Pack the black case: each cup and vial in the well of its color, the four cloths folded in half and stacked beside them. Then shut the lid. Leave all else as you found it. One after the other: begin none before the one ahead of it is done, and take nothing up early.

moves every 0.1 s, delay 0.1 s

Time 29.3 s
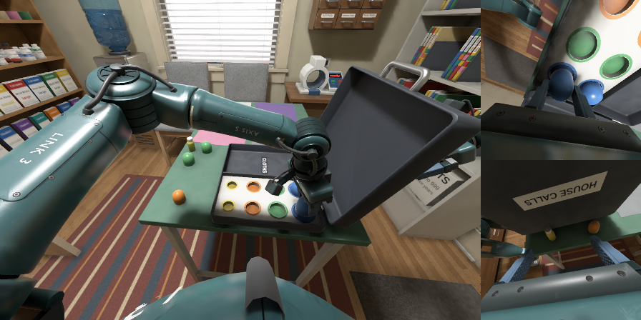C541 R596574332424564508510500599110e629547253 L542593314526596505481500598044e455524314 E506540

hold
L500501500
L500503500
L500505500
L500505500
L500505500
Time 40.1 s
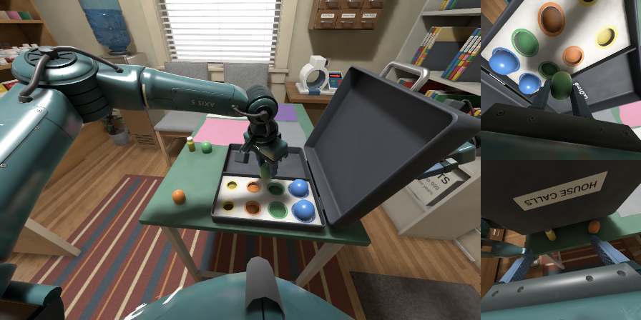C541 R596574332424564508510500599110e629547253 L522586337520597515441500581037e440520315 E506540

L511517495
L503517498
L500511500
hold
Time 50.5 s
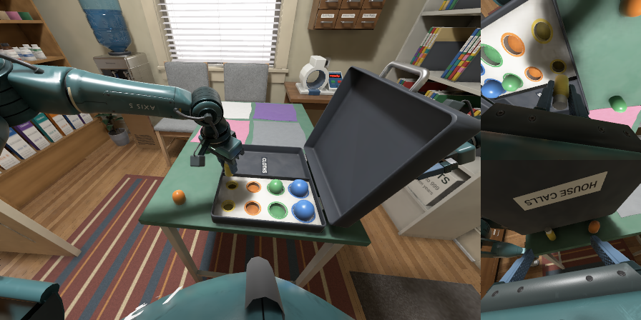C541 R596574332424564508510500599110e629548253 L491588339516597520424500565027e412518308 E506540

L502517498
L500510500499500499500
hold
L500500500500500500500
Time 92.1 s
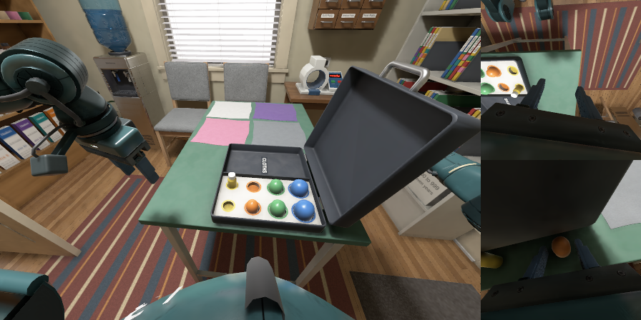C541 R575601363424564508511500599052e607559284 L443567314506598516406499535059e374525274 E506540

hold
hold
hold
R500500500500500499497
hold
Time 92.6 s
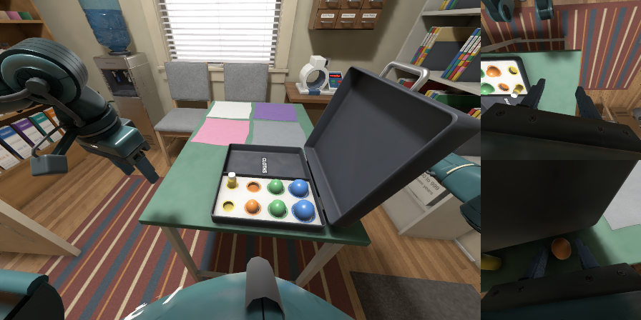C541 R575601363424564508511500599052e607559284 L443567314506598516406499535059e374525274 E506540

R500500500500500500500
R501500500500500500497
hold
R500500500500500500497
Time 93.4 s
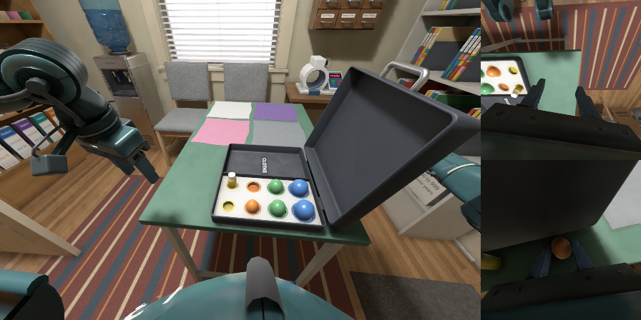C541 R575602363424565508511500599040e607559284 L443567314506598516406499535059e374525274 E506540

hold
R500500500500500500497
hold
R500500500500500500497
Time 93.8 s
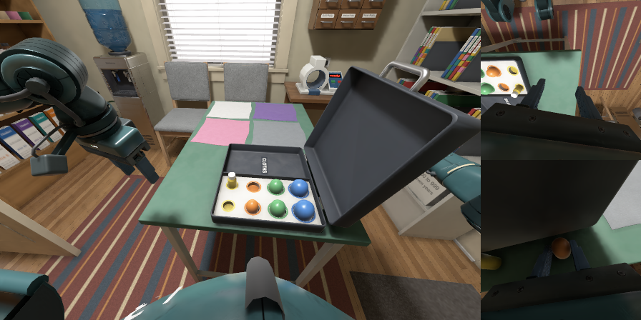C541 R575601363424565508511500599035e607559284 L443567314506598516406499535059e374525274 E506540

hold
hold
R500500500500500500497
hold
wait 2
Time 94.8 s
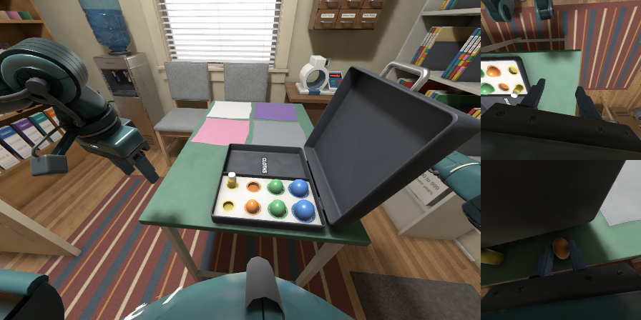C541 R580599362424565508511500599030e608557283 L443567314506598516406499535059e374525274 E506540

R519478486
R517478484500500500497
R513480480
R509484476
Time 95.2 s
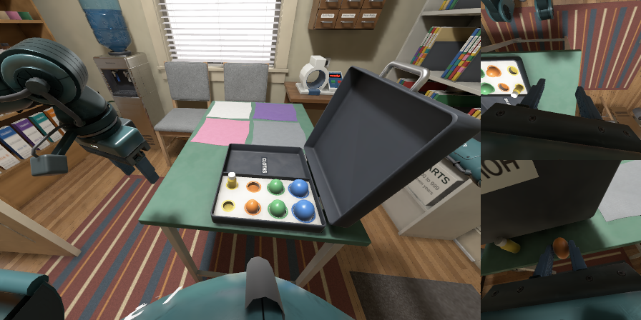C541 R587590355424565509511500599028e615554276 L443567314506598516406499535059e374525274 E506540

R505488471
R503491469
R502492468e519495469
R502492468e517493468
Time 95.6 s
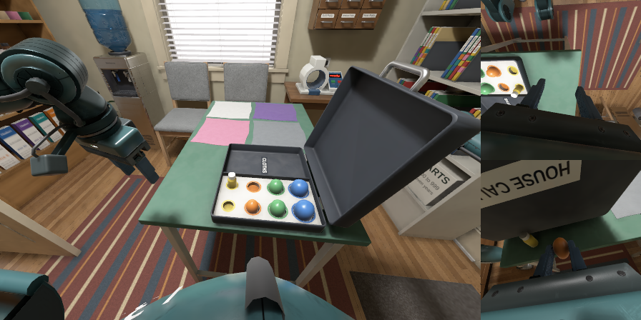C541 R589586342424565509511499599028e624553262 L443567314506598516406500535059e374525274 E506540

R503493467e515493469
R503493468e513491469
R502492468e511491470
R502492469 L500500500
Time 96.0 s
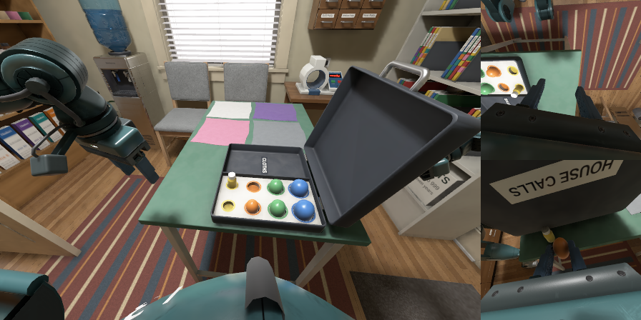C541 R590582328424565509511499599028e630549248 L443567314506598516406500535059e374525274 E506540

R502493471
R502494475
R501495481
R501496486
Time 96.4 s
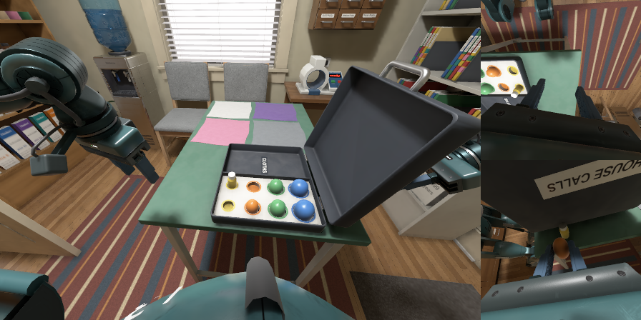C541 R590580318424565509511499599028e633546237 L443567314506598516406499535059e374525274 E506540

R501498492
R500500497499499500500
R500500500
R500500501
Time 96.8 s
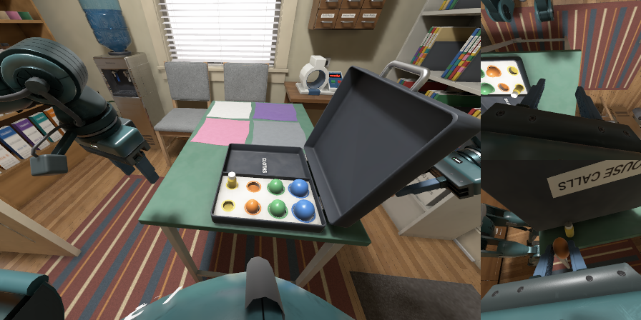C541 R591579315424565508510500599028e633545235 L443567314506598516406499535059e374525274 E506540

hold
hold
B496501500
B484503500
B468506501
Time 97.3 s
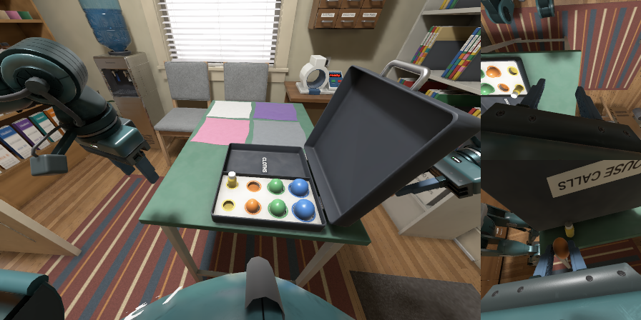C541 R591579315424565507510501599028e632545235 L443567314506599516406499535059e373525273 E506540

B455508501
B452509501
B458508500
B470506500
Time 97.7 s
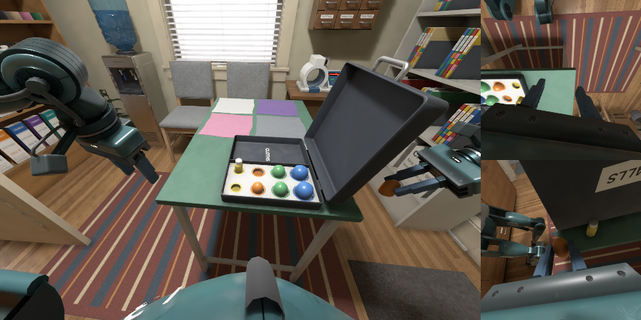C540 R591579316424565508510500599028e633545236 L443566314506598517406499535059e374525274 E506540

hold
hold
hold
hold
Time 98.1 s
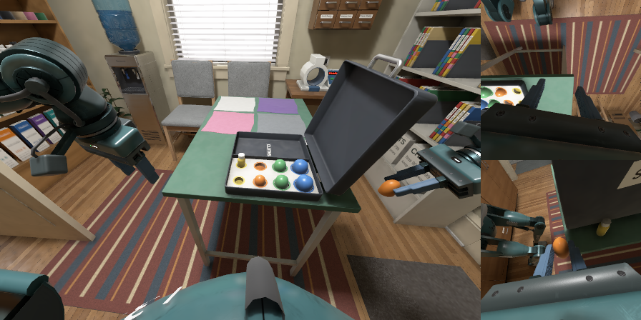C541 R591579315424565508510500599028e633545235 L443567314506598516406499535059e373525273 E506540

hold
hold
hold
R496500491
R491500482500501500500
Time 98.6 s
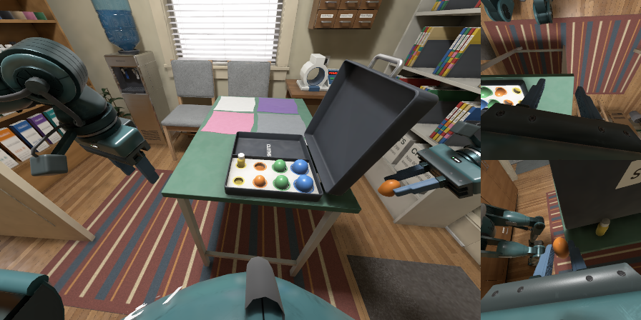C541 R590579315424565508510500599028e633545234 L443567314506598516406499535059e374525274 E506540

R486500472500502500500
R482500467500502500500
R478500468500503500500
R475500475500504501500
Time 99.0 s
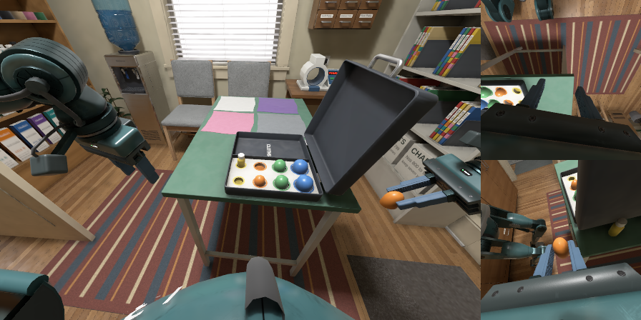C541 R584579303425565510513500599028e633539221 L443567314506598516406499535059e374525274 E506540

R469502488500505501500
R463503500500506500500
R460503506499507500500
R459503507499508500500
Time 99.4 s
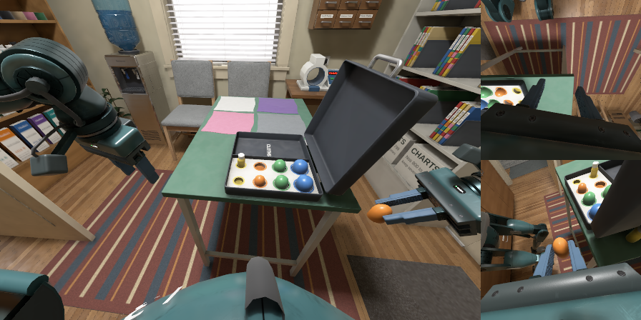C541 R570580299425565516521500598028e633538219 L443567314506598516406499535059e374525274 E506540

R459503507500508500500
R460503507500508500500
R460503507500507500500
R460503508500508500500
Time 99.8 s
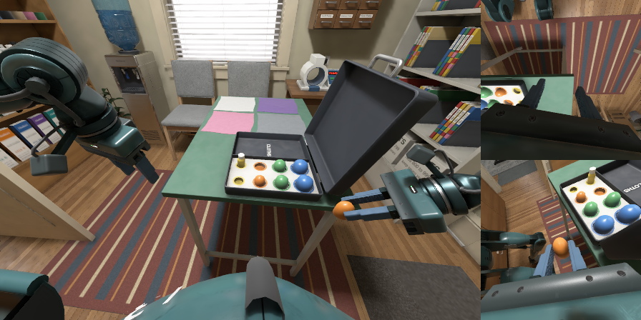C541 R552581302428565525533500595028e633543227 L443567314506598516406499535059e374525274 E506540

R462503510500510500500
R465503513499511500500
R469502517499514499500e492514541
R473502521499516498500e489512544
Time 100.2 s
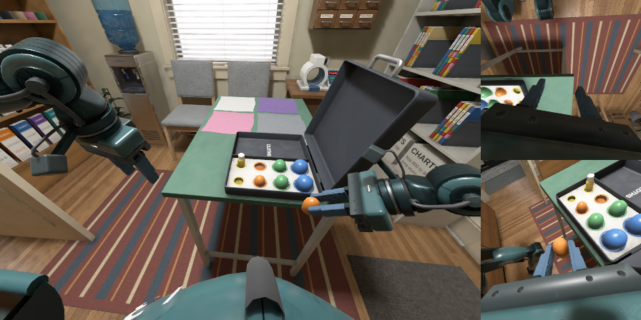C541 R536583307432565535546500589028e631550243 L443567314506598517406499535059e374525274 E506540

R475501522499517498500e485514546
R475502523498518498500e481516549
R476501523499519499500
R477501524499518499500
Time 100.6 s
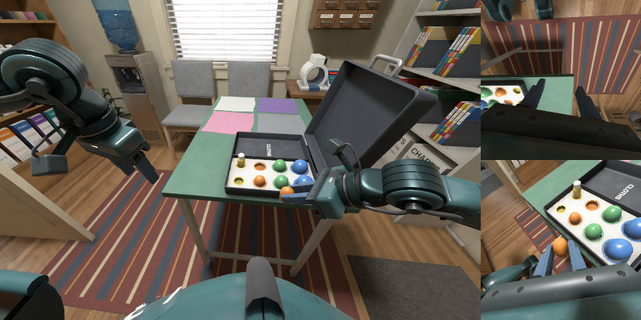C541 R524583317445568549566500575028e623556264 L443566314506598516406499535059e374525274 E506540

R483501526499518499500
R489501529499518499500
R495502531499518499500
R498502532499517500500
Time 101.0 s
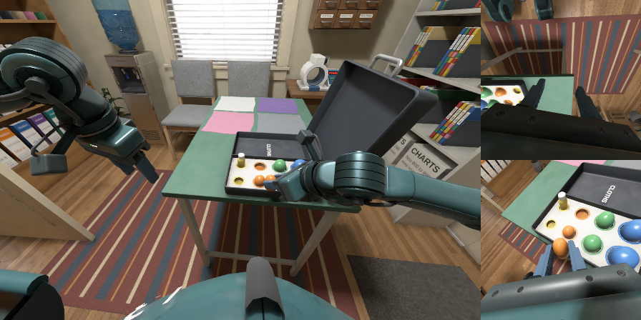C541 R518583328460569561584500555028e610561279 L443566314506598517406499535059e374525274 E506540

R499502533499517500500
R500502533500517499500
R500502533500517499500
R499502532499517500500e474498519
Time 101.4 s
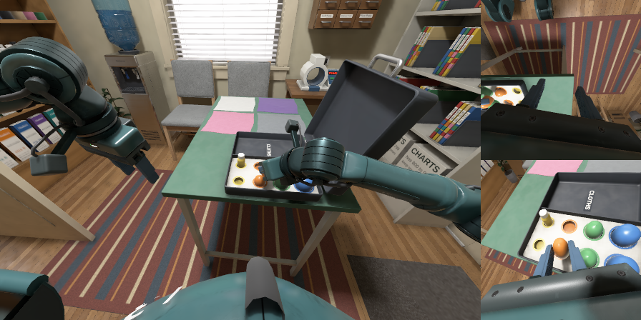C541 R517584343477570568595500532028e600562288 L443566314506598517406499535059e374525274 E506540

R499502532499517500500
R500503530500516500500
R500509524500512500500
R500514517500508500500
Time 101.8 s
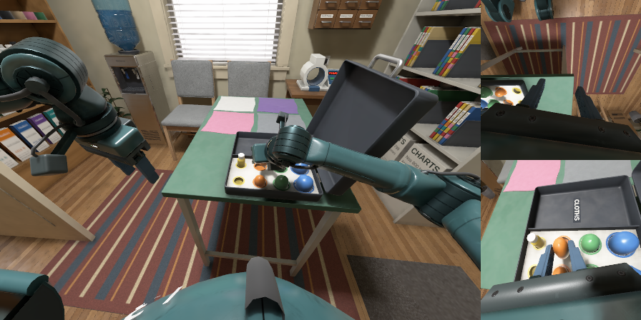C541 R517586356494570571600500508028e590562294 L443567314506598517406499535059e374525274 E506540

R500517511
R501516506500501500500
R501509502
R500503500
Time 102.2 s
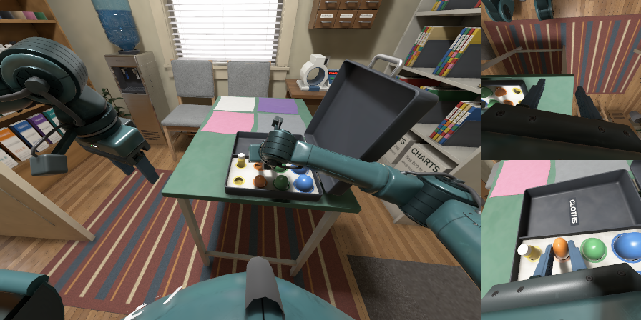C541 R517592360498571571600500503028e588565294 L443567314506598516406499535059e374525274 E506540

hold
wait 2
R499501500
R498502501
R498503501
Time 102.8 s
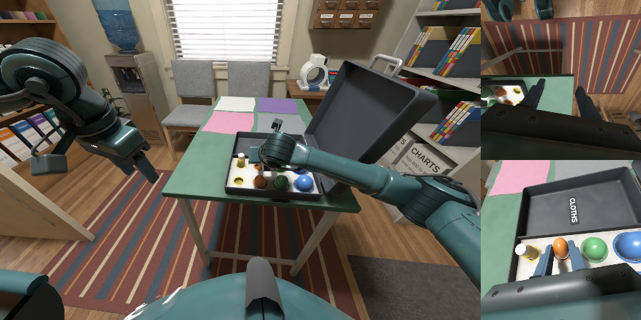C541 R517593360497571571600500503028e588565294 L443566314506598516406499535059e374525274 E506540

R497503501
R498504501
R499505501
R500505501
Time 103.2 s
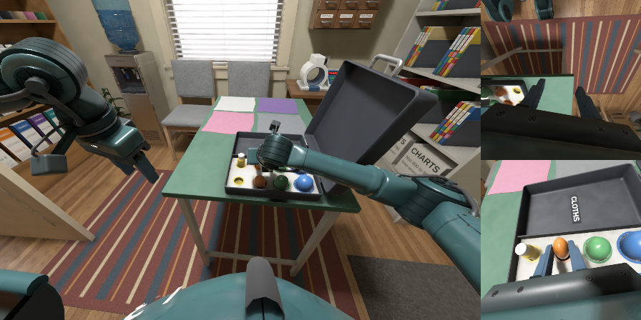C541 R516595361497571571600500503028e587566294 L443567314506598516406499535059e374525274 E506540

R500505500
R500505500
R500505500
R500505500
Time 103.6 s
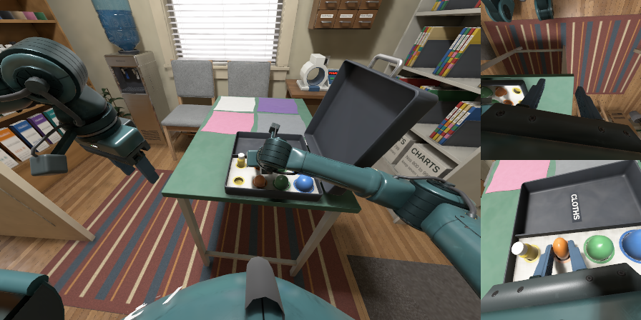C541 R516597361497571571600500503028e587567294 L443566314506598516406499535059e374525274 E506540

R500504500
R500503500
R500503500
hold
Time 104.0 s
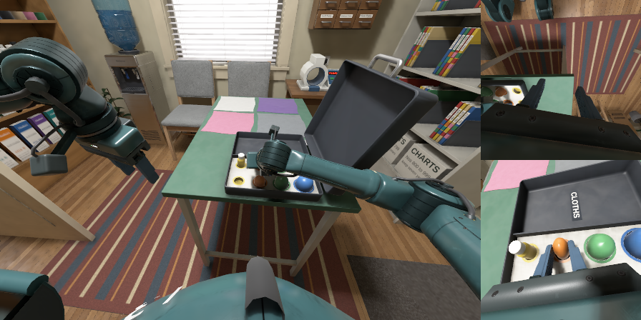C541 R516598361497571571600500503028e587568294 L443566314506598517406499535059e374525274 E506540

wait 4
R500500501
hold
hold
R500500501500500500514
hold
R500500501
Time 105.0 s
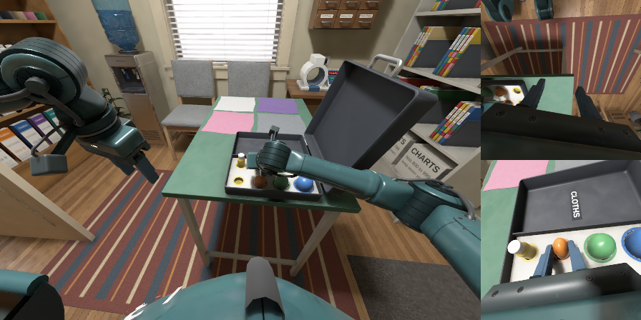C541 R516598361498571571600500503036e587568294 L443566314506598516406499535059e374525274 E506540

hold
R500493499
R500482498
R500473493500498500500
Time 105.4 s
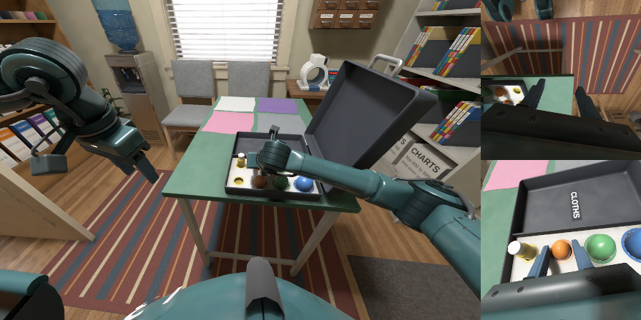C541 R516596361497571571600500503042e587566294 L443567314506598516406499535059e374525274 E506540

R500471485500494500500
R501477477501490500500
R501488470501485500500e525493488
R502495466501482500500
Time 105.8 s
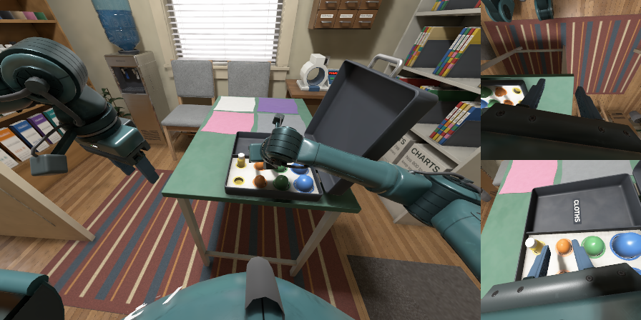C541 R516586353490570571599500514042e594562292 L443567314506598516406500535059e374525274 E506540

R502497464501482500500
R502497464500482501500
R502497464500481501500
R502497464501481500500
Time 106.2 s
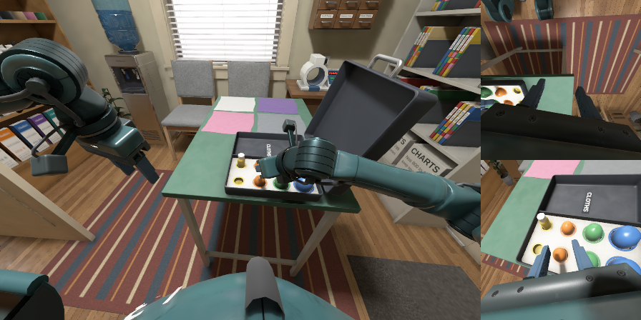C541 R517584338471569566591500540042e607561283 L443567314506598516406500535059e374525274 E506540

R502497464501482500500
R507497467501482501500e528490471
R515498470501481501500
R521499474501481501500
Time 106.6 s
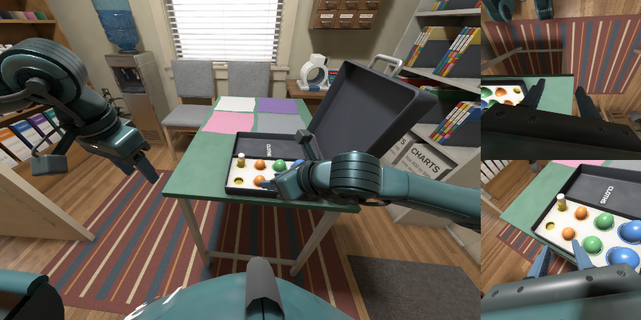C541 R520583323453568557577500564042e619558270 L443567314506598516406500535059e374525274 E506540

R525499476501482502500
R527498476501482502500
R527498476501482502500
R529498478501482502500
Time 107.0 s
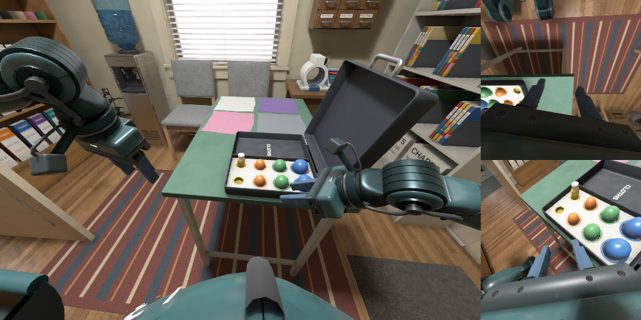C541 R530582312438566543557500582042e630550248 L443566314506598516406500535059e374525274 E506540

R533499481501483501500
R539499484501485501500
R545499487500488501500
R550498489500490500500
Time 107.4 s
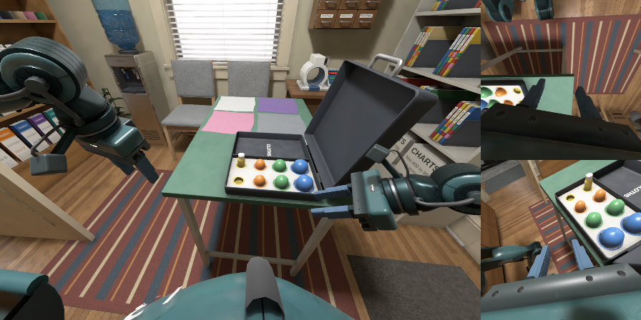C541 R546582304429564529537500593042e633543228 L443566314506598516406500535059e374525274 E506540

R551498490501490500500
R551498490501489500500
R552499491500489500500
R548500496500491500500
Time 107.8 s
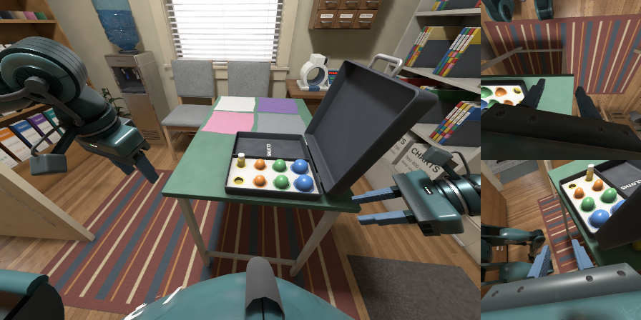C541 R569581300426564519524499597042e632538218 L443566314506598516406500535059e374525274 E506540

R542502504500492500500
R531505519500494500500
R518508537500496500500
R510510549
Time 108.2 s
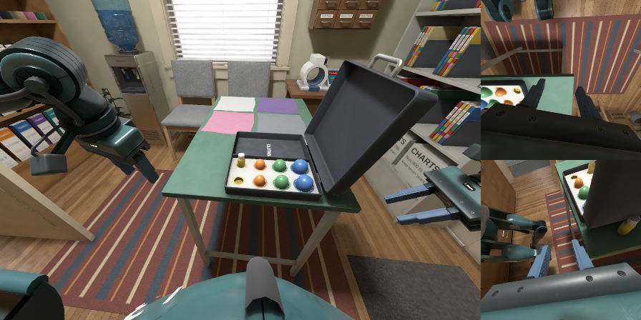C541 R585582305424564511514499599042e633542226 L443566314506598517406499535059e374525274 E506540

R507510553500498499500e496519555
R505510553e491516555
R504509554500499499500
R500510550
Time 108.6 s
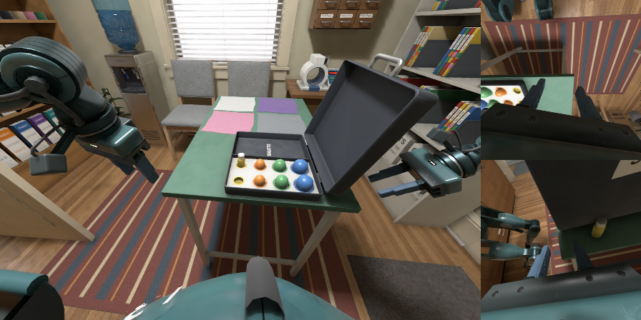C541 R588587327424564509511500599042e630550249 L443566314506598517406499535059e374525274 E506540

R496509545
R493507537
R493506529
R496504519
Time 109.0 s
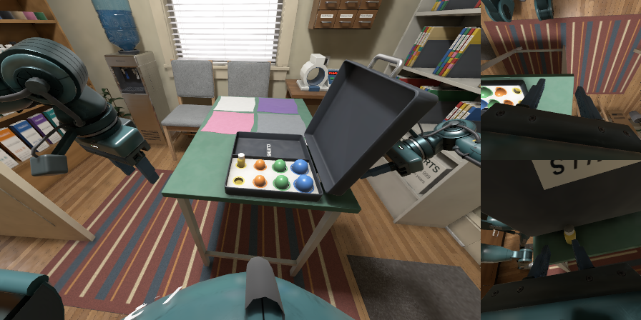C541 R587590344424564508511500599042e622554265 L443567314506598517406499535059e374525274 E506540

hold
hold
R499500500
hold
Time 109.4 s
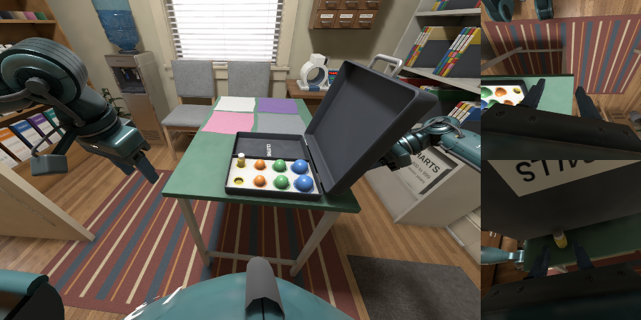C541 R586591347424565509511500599042e621554267 L443567314506598517406499535059e374525274 E506540

hold
hold
R499501500
R497503500
R496504501
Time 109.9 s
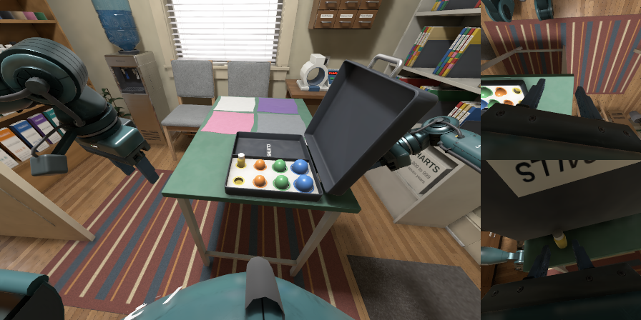C541 R586591347424565509511500599042e621554267 L443567314506598516406499535059e374525274 E506540

R495504501500499500500
R495503500
R496503500
R496503501
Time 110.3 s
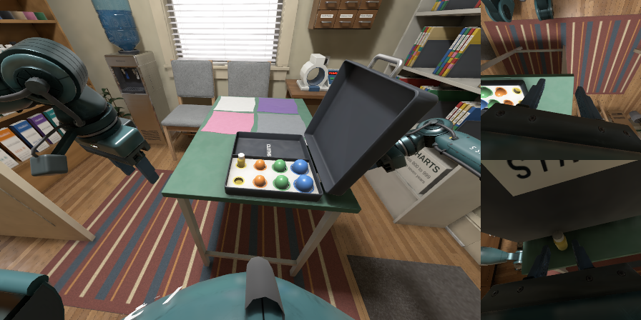C541 R584593347424565508510500599042e621555268 L443567314506598516406499535059e374525274 E506540

R496504501
R495504500
R495504500
R496503500
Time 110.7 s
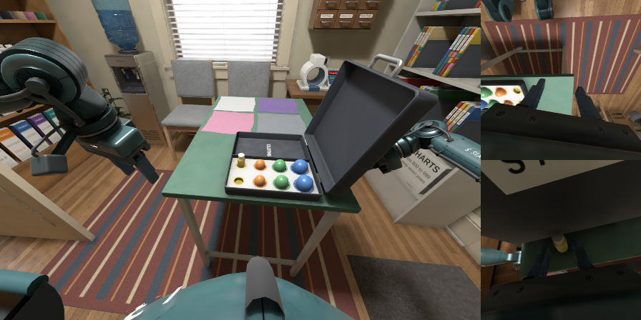C541 R582594348424565508510500599042e620556268 L443567314506598516406499535059e374525274 E506540

R496504500500500501500
R496504500
R495503501
R495503501
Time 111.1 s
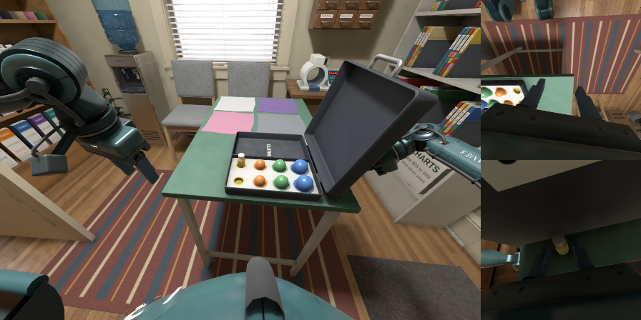C541 R580596348424564508510500599042e620557268 L443567314506598516406499535059e374525274 E506540

R496504500
R496504500
R495503501
R495503500
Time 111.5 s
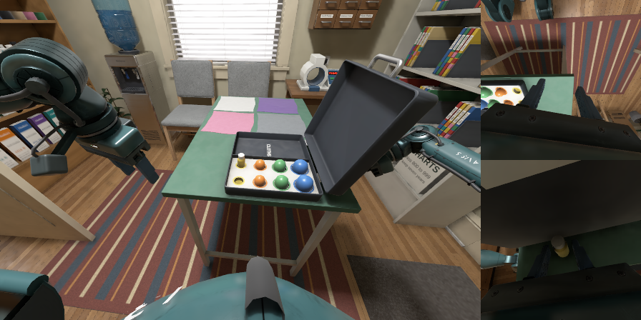C541 R578597348424564508510500599042e620557268 L443567314506598516406499535059e374525274 E506540

R497503500
R499502500
hold
hold
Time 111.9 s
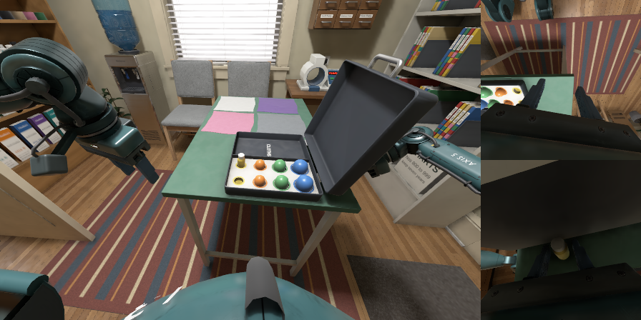C541 R577598348424564508510500599042e620558268 L443567314506598516406499535059e374525274 E506540

R500500500500500500497
hold
hold
R500500500500500500497
hold
